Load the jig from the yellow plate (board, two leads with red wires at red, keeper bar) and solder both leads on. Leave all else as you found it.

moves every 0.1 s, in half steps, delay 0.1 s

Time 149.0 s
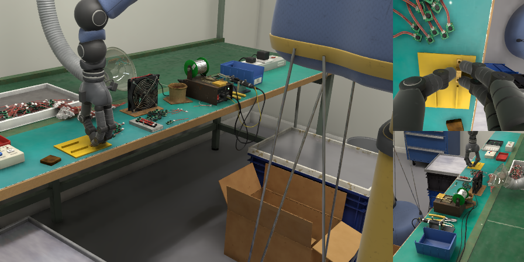C522 R432635567500600500576500435003t500485677i515511678m485511678e507484612

Ri500497498m500497498
Rt500505498i500496498m500496498
R500498498i500496499m500496499
hold
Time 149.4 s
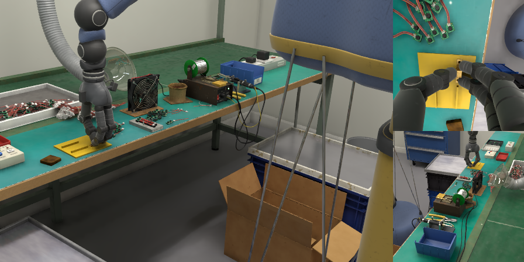C522 R432635567500600500576500435001t500486676i515510678m485510678e507484612

hold
hold
hold
hold
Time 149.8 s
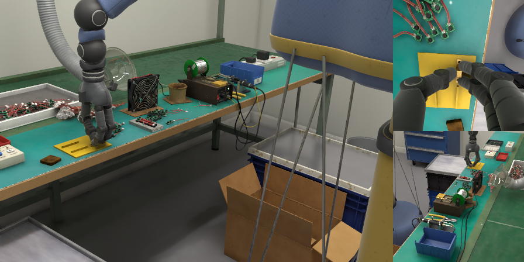C522 R432635567500600500576500435001t500486677i515510678m485510678e507484612

hold
R502492498
R502486500
R507474509
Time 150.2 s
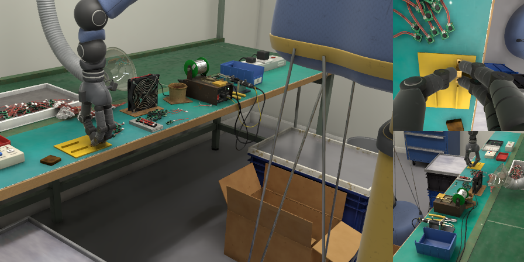C522 R432634567500600500576500435001t500486677i515510678m485510678e507483612

R517462520
R530456538498498500500
R543460554498498498500
R556474570497500496500e544472560
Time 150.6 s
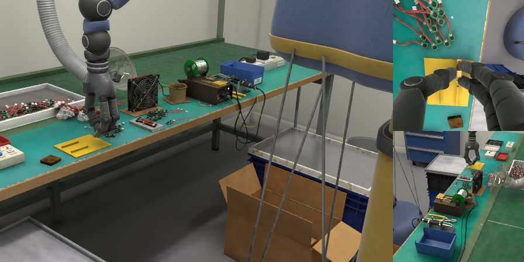C522 R435628571500600500576500435001t500486677i515509678m485510678e510478618

R561486579e548478561
R566494583497500496500e557482564
R566496585
R563500581497498496500
